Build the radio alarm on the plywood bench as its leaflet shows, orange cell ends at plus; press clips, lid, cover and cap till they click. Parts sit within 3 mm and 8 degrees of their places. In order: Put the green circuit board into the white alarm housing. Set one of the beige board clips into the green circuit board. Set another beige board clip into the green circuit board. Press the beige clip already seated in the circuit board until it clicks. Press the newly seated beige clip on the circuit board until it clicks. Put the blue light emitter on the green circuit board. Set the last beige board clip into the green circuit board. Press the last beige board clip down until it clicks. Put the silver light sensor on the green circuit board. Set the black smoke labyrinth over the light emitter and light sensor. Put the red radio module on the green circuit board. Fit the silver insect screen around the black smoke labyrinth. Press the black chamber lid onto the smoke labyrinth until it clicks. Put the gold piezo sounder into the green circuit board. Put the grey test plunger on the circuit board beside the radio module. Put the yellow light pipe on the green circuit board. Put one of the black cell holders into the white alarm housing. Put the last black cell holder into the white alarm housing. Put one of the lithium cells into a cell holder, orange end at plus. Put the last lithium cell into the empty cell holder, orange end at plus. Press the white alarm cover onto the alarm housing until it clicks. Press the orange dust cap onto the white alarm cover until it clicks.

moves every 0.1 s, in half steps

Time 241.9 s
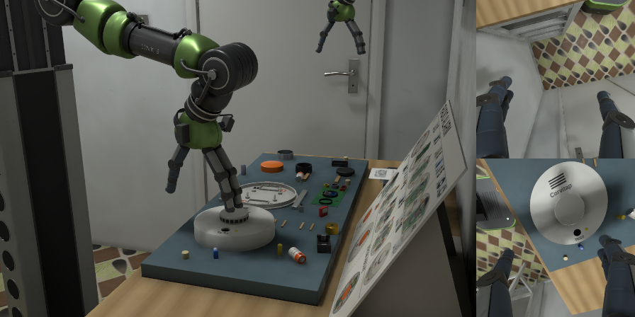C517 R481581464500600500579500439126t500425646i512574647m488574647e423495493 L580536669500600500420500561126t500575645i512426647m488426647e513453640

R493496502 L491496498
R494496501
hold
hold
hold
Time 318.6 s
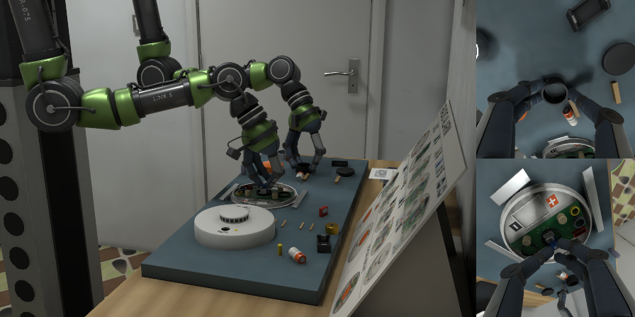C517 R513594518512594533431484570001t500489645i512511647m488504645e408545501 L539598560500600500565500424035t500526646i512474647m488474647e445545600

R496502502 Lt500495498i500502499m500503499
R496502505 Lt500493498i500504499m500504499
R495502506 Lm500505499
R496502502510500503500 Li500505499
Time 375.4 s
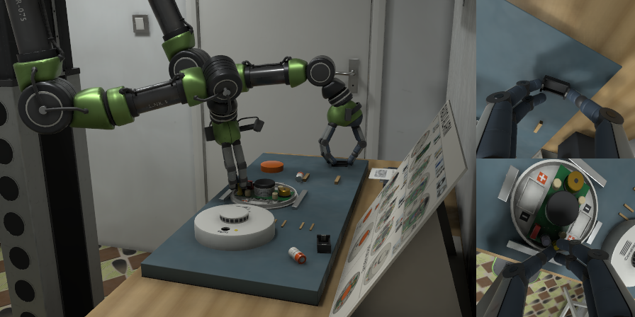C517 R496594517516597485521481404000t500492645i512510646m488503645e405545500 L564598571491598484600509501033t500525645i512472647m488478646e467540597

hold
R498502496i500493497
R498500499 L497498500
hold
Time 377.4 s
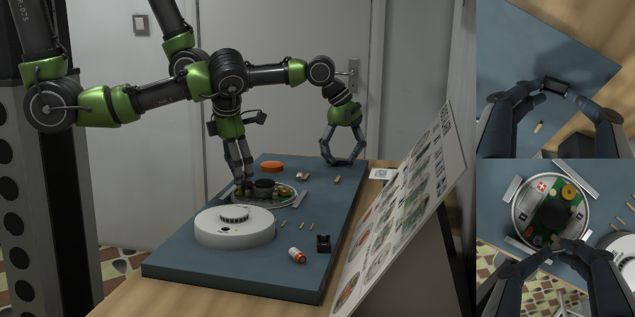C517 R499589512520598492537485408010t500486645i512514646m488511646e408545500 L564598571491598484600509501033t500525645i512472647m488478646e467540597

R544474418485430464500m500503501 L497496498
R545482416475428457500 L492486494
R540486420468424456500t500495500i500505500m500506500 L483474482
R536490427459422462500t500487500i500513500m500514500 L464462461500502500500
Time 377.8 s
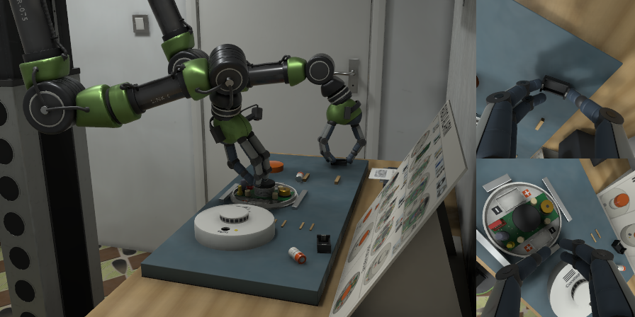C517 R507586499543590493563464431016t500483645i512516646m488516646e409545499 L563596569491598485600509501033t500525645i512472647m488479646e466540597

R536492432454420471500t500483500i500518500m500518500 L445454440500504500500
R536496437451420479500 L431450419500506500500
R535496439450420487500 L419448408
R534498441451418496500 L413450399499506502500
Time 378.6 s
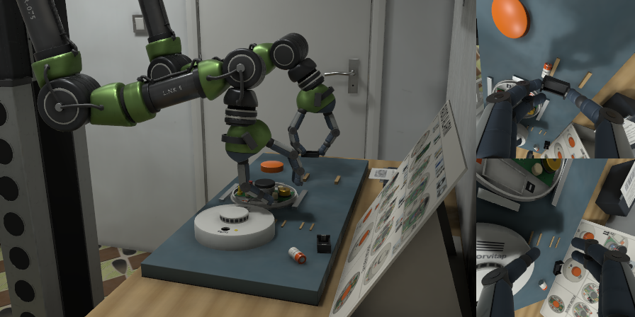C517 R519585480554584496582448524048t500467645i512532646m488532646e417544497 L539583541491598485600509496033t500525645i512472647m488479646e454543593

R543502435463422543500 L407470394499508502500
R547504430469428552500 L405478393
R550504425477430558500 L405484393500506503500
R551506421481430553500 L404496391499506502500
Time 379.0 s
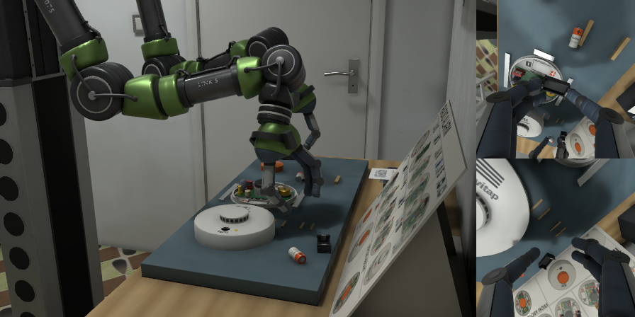C517 R526587469531595499575476562048t500467645i512532646m488532646e434538494 L525579525490598486599509492033t500525645i512472647m488479646e451543590

R551510418485426541500 L407508391499508502500
R548518419488420523500 L409530398
R544526423490418507500 L417550406500506500500t500495500i500510498
R535534436493430500500 L434568428
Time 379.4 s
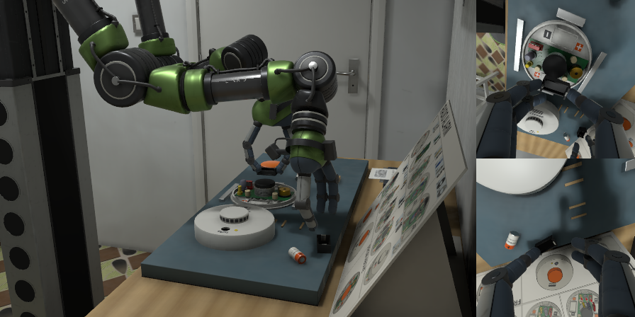C517 R533589458517599502551489586048t500467645i512532646m488532646e447531490 L513583510489598486599510489033t500525645i512472647m488479646e448543586

R525536456495448496500 L454574451500504500500
R513528475496468495500 L475566474
R507518490498484496500 L488548489
L494528498
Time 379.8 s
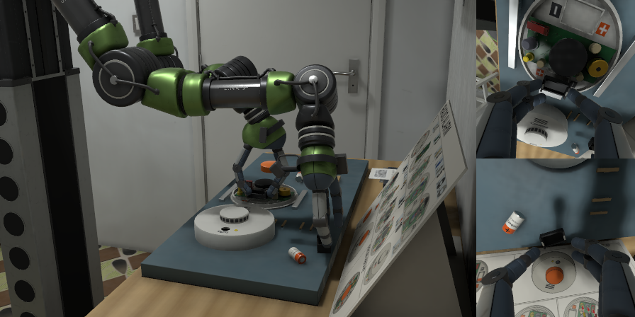C517 R536594452517598504529491595048t500467645i512532646m488532646e447530487 L508594504488598487599510488033t500526646i512473647m488479646e447543585

hold
hold
hold
hold
hold
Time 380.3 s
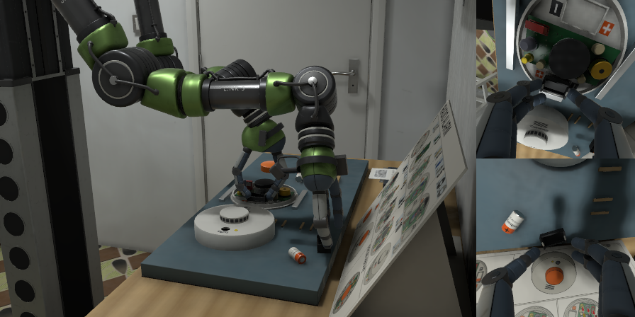C517 R536594452518598504529491595048t500467645i512532646m488532646e447531487 L508595504488598486599510488033t500526646i512473647m488479646e447543585

hold
hold
R498496503 L500498503
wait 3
R494504501500504500500 L499498502494500505500
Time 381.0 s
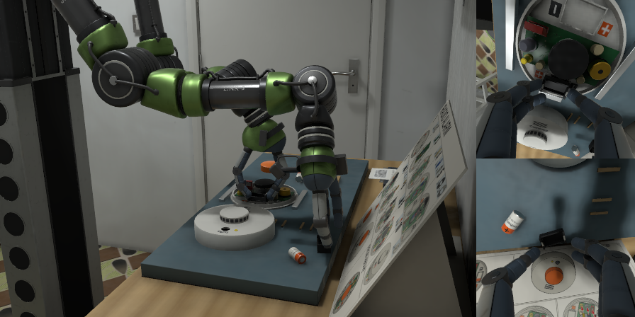C517 R536594452518598504529491595048t500467645i512532646m488532646e447531488 L508595504488598486599510488033t500526646i512473647m488479646e447543585

R493508500500508500500 L499498504488500509500
R491518498500508500500 L498498506483500512500
R493522500t500504500i500496500m500496500 L500498507481500516500
R494518501i500490500m500490500 L498498506482500514500
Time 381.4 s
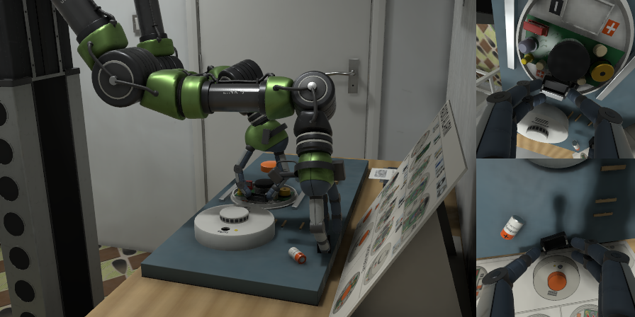C517 R535597452518598504532491594044t500469645i512531646m488530647e447531487 L508595504482596478598516487033t500526646i512473647m488479646e447543587

Rt500504500m500495500 L498500506486500512500
R499504502t500504500i500496500m500495500 L498502503
Rt500501500i500501500m500499500 L499504502
Rt500504499i500498499m500497499 L502504501
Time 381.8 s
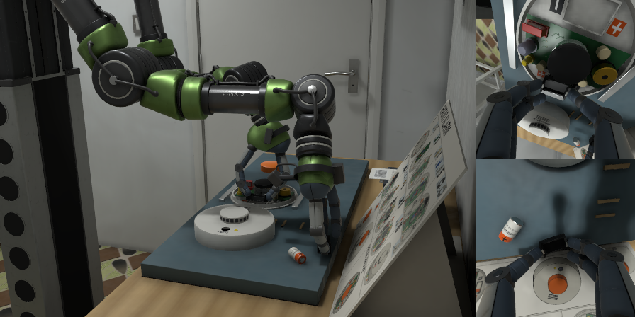C517 R535598452518598504532491594037t500471645i512527647m488525646e447531487 L507595505478594474597519486033t500526646i512473647m488479646e447544588

Rt500506499i500495499m500496499 L503502502
L505500504
Ri500493499m500497500 L506500505501500498500
Rt500505499m500498500 L503500502506500492500
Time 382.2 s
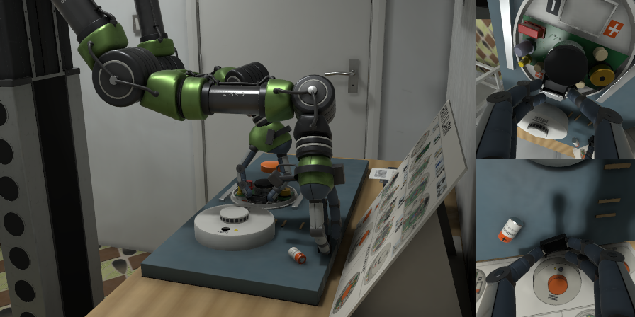C517 R535598452518598504532491594034t500473645i512527647m488521646e447530487 L508596505478594474597519486033t500525646i512472647m488479646e447543588

Ri500492499m500498500 L498502499514500485500
Rt500506499 L494504495519500481500t500495498i500509498
L494506495520500480500
L494504495516500485500
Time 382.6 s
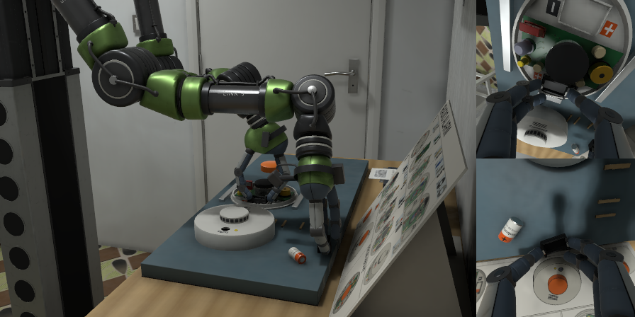C517 R535598452518598504532491594032t500473645i512527647m488519646e447530487 L508597505487598483599511487032t500525645i512472647m488479646e447543587

hold
L497500500
hold
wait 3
L496500502t500497499i500508498
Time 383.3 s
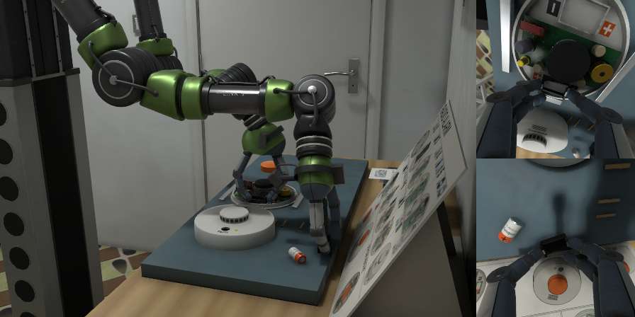C517 R535598452518598504532491594032t500473645i512527647m488519646e447530487 L508597504489598486599509488032t500525645i512472647m488479646e447543586

Lt500499500i500503500
Lt500501500i500499500m500499500
L499500502t500502500i500497500m500498500
Lt500503500i500496500m500496500
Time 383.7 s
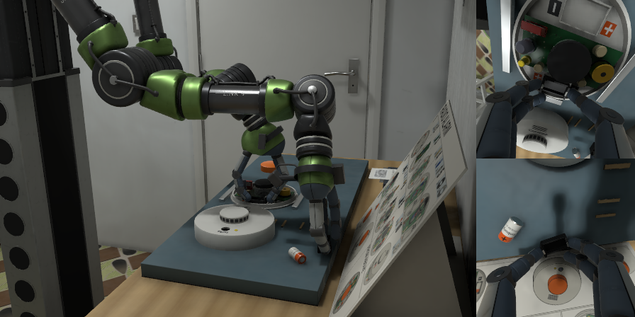C517 R535598452518598504532491594032t500473645i512527647m488519646e447530487 L508597504490598486599509488035t500527646i512470647m488478646e447543586

Lt500503500i500496500m500495500
Lt500503500i500499500m500495500
Lt500503500i500502500m500496501
L499496502t500502500m500497501
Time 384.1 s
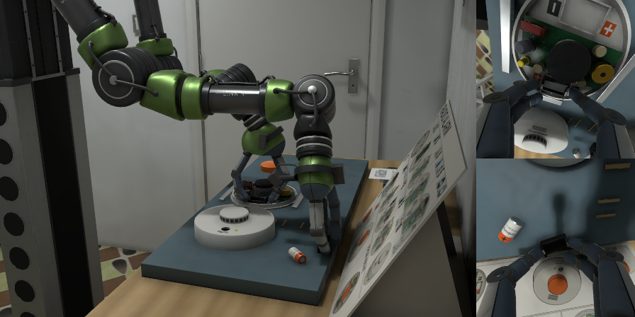C517 R535598452518598504532491594032t500473645i512527647m488519646e447530487 L508597504489598486599509488043t500530646i512468647m488473646e447543586

L501478506500498500500
L506458515501496498500t500498500i500504499m500501500
L523442537502486497500t500496499m500503500
R498496503 L541438563505474496500t500498500m500502500
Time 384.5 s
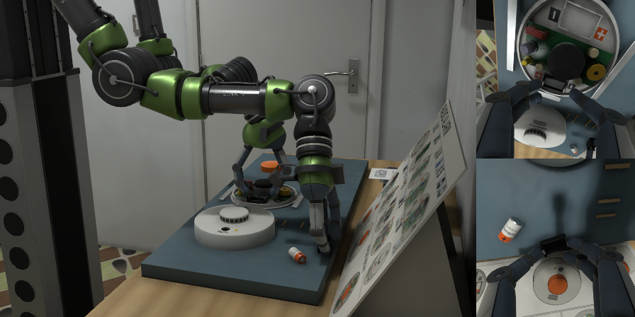C517 R535598452518598504532490594032t500473645i512527647m488519646e447530487 L509593506490599486599508490040t500529645i512472647m488472647e447543586

R496486509500498500500 L559444588505464496500t500497500i500503500m500503500
R493474522500492500500 L571452605508458496500t500500501i500501500m500499500
R487462548498478499500t500505499i500491498 L577464614510454497500m500499500
R481452573498464499500 L580470617511452496500t500501500i500499500m500499500
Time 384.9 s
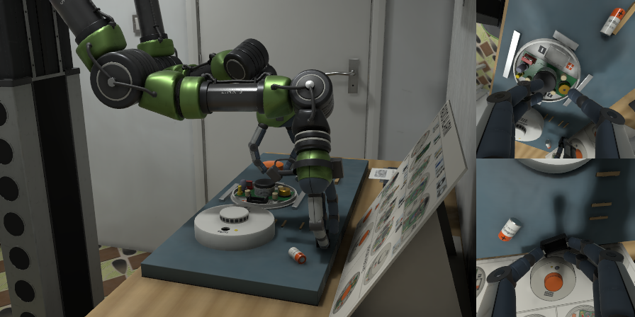C517 R534595455518598504529491595032t500474645i512527647m488519646e445532489 L519585520495599488599506510037t500528646i512474646m488473647e447544589

R475448598498450499500 L579478618511450496500
R470448615500442500500 L582482618512450497500
R467450625500438500500 L582488618511450498500
R468454628500436500500 L584492619511452498500
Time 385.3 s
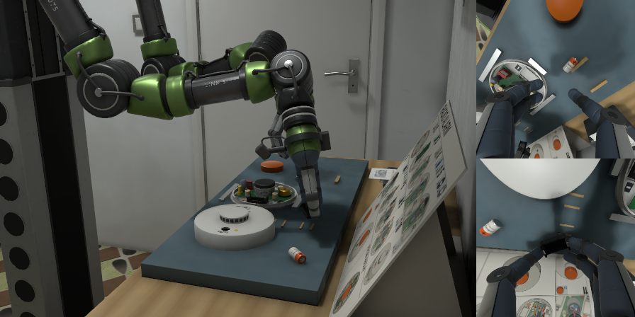C517 R531589468517598508506491599032t500474645i512527647m488519646e436537495 L530582536499600492594504533038t500528646i512473646m488473647e451543590

R468458631500434500500 L582498618511452498500
R468462631500434500500 L579502616513454500500
R466466634502434501500 L567506597510460500500
R466472634502434501500 L552508578507468500500
